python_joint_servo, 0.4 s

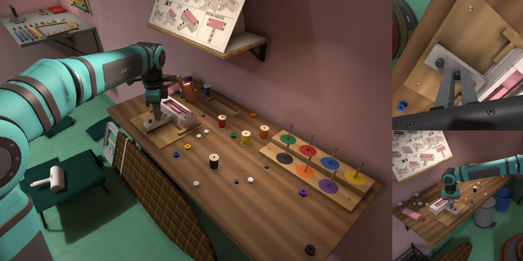R joints -31 4 100 0 76 73, 601 327 56, -1 0 -100, 67 74 0, 12. Camera 214 -334 588, 51 59 -63, 74 -67 -3
arm.servo_j([-0.543, 0.070, 1.744, 0.004, 1.329, 1.279])
arm.gripper.move(0.012)

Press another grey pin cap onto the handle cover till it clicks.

arm.servo_j([-0.543, 0.075, 1.763, 0.004, 1.305, 1.279])
arm.gripper.move(0.000)
